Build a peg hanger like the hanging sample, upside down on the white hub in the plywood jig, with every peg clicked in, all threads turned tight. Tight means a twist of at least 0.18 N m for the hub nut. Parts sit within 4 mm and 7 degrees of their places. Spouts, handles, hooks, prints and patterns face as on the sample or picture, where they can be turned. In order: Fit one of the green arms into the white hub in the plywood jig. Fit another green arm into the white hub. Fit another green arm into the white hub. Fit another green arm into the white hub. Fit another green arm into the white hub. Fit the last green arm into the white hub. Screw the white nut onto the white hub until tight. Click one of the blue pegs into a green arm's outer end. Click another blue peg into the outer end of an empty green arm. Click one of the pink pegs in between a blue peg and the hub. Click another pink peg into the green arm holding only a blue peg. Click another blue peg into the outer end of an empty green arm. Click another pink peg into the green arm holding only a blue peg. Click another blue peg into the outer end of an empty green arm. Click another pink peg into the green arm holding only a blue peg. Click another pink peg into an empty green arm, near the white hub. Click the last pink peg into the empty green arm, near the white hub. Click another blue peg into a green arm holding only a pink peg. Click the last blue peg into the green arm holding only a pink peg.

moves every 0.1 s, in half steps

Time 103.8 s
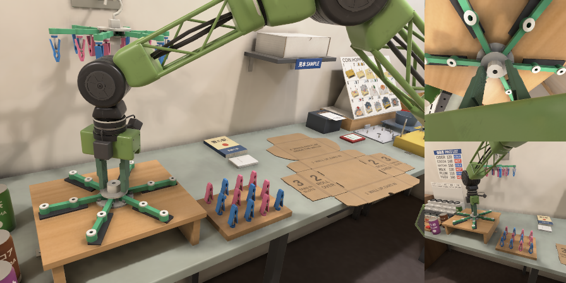C523 R450595394500600500599500489039e556484397

R500500500500416500500
R500500500500416500500
R500500500500416500500
R500500500500416500500
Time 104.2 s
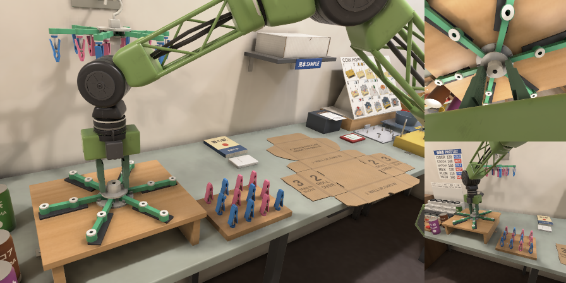C523 R450595394500600500587500550039e556484397

R500500500500416500500
R500500500500416500500
R500502500500416500500
R500502500500416500500
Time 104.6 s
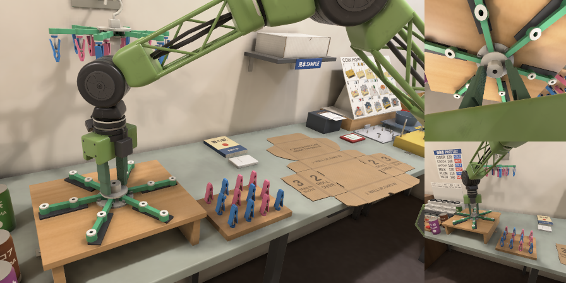C523 R450595394500600500541500591039e555484397

R500500500500416500500
R500498500500416500500
R500500500500418500500
R500500500500418500500
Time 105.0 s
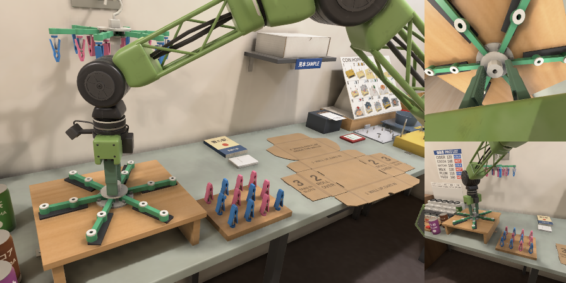C523 R450595394500600500480500598039e555484397

R500500500500416500500
R500500500500416500500
R500500500500416500500
R500500500500422500500
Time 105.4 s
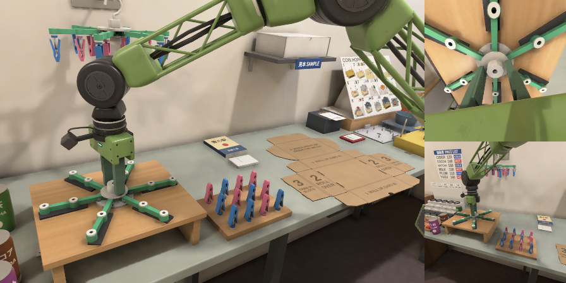C523 R450595394500600500427500568039e555484397

R500500500500450500500
hold
hold
R500500500500500500461
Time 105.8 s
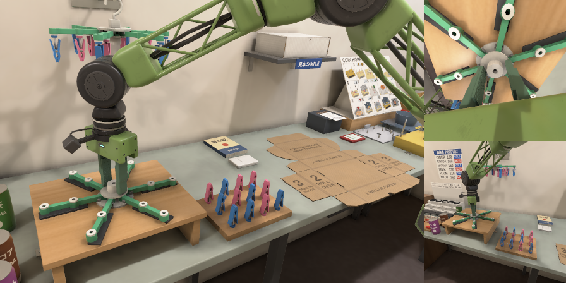C523 R450595394500600500417500556039e555484397

hold
hold
hold
hold
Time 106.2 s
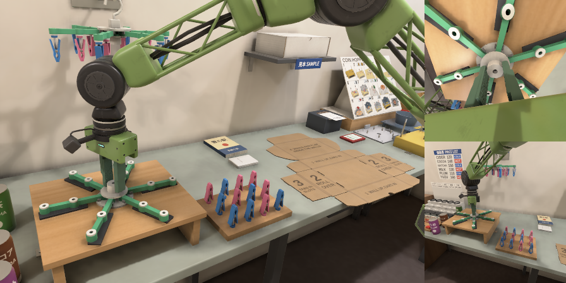C523 R450595394500600500417500556028e555484397

hold
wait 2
R500500500500534500500
R500500500500570500500
R500500500500582500500
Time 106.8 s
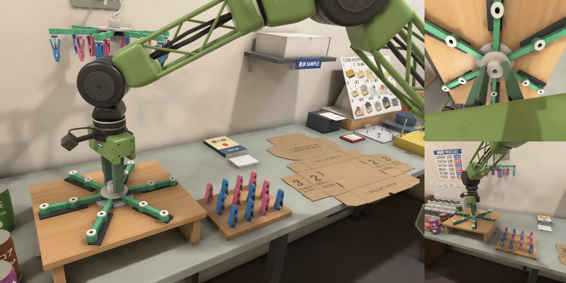C523 R450595394500600500434500575028e555484397

R500500500500582500500
R500500500500584500500
R500500500500584500500
R500500500500582500500
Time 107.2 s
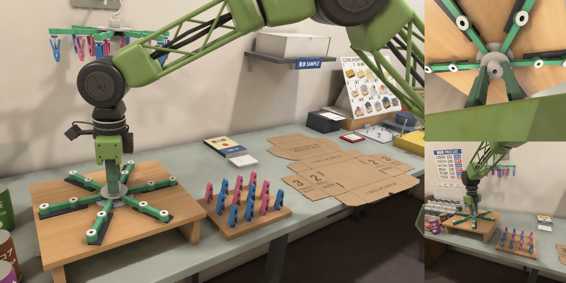C523 R450595394500600500490500599028e555484397

R500500500500582500500
R500500500500582500500
R500500500500584500500
R500500500500584500500
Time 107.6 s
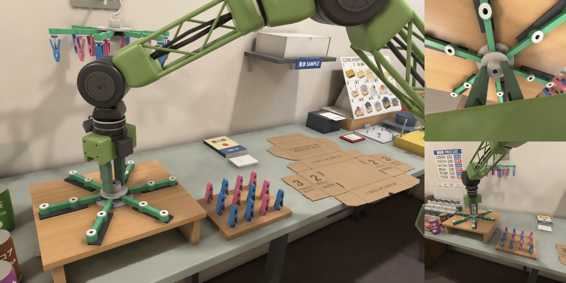C523 R450595394500600500549500587028e555484397

R500500500500578500500
R500500500500560500500
R500500500500540500500
R500500500500528500500
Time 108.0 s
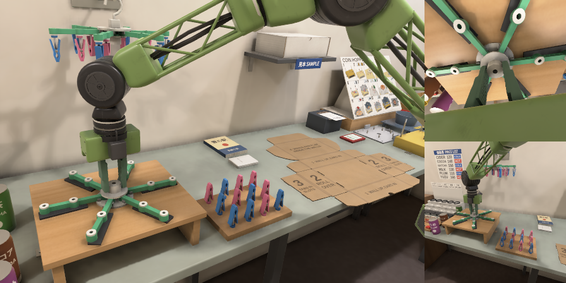C523 R450595394500600500583500556028e556484397

R502500501500526500500
R502500501500526500500
R500500500500530500500
R500500500501548498500
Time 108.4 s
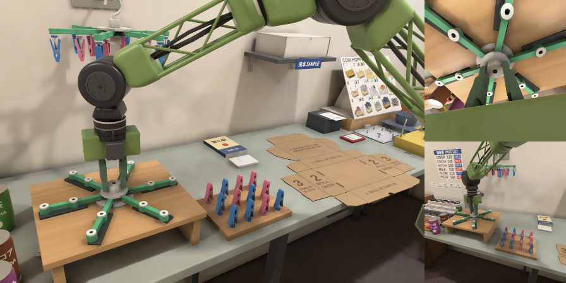C523 R450595394500600500593500538028e556484397

R500500500501566498500
R502500501500562500500
R502500501500548500500
R502500501500538500500
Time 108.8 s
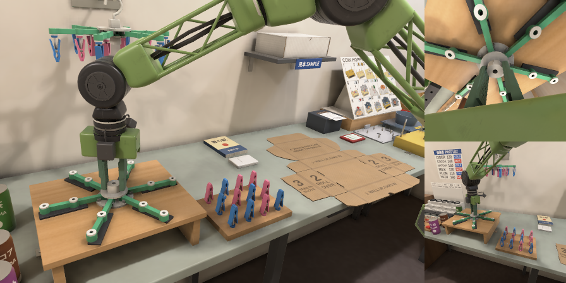C523 R450595394500600500600500496028e556484397

R502500501500534500500
R502500501500526500500
R502500501501518498500
R502500501500514500500
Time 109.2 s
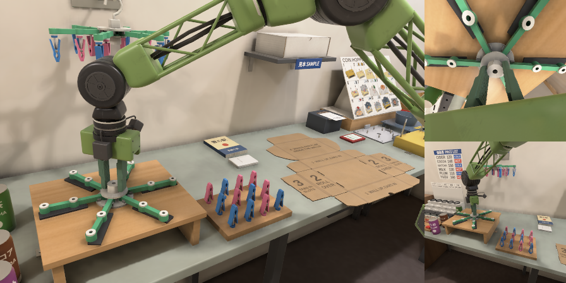C523 R450595394500600500597500477028e556484397

R502500501500512500500
R502500501501512498500
R502500501500512500500
R502500501500512500500
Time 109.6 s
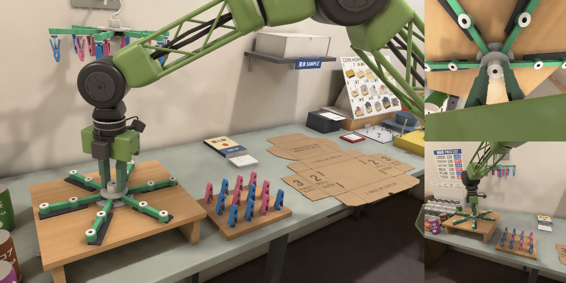C523 R450595394500600500595500468028e556484397

R502500501500514500500
R502500501500514500500
R502500501500512500500
R502500501500512500500
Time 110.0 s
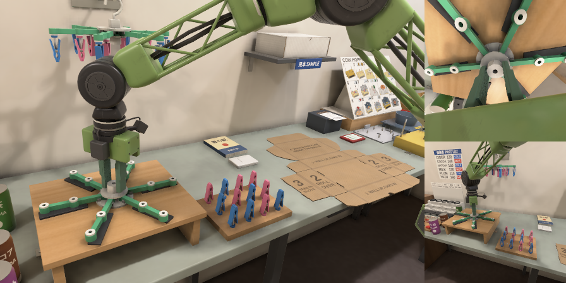C523 R450595394500600500592500460028e556484397

R502500501500514500500
R502500501500514500500
R500500500500500500500
hold
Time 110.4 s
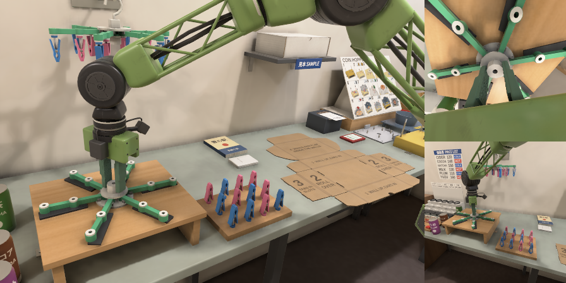C523 R450595394500600500589500455028e556484397

hold
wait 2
R500500500500500500500
R500500500500508500500
R500500500500516500500
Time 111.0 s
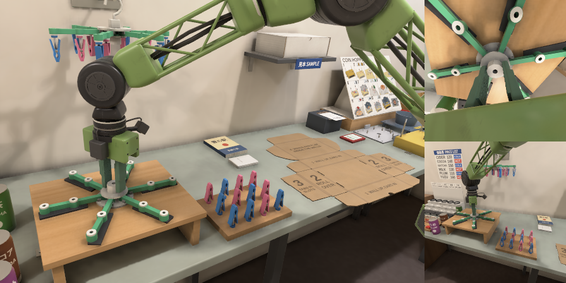C523 R450595394500600500589500454028e556484397

R500500500500512500500
hold
hold
R500498500500494500500
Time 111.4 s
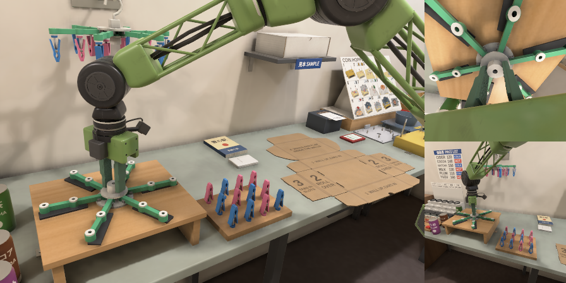C523 R450595394500600500587500450028e556484397

R500498500500486500500
R500498500500488500500
hold
hold
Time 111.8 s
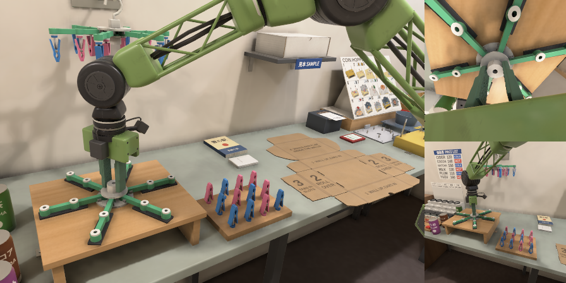C523 R450595394500600500590500457028e556484397

R500500500500500500514
hold
hold
hold
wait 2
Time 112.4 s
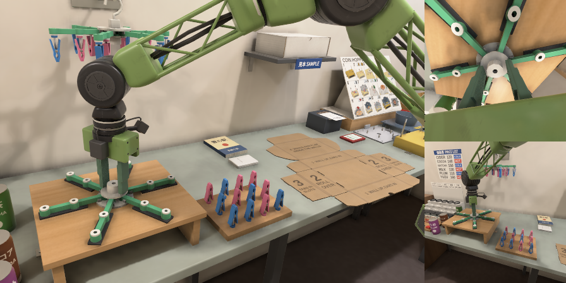C523 R450595394500600500590500457042e556484397

hold
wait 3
R500486500
R502470501500498500500
R507458503497490501500
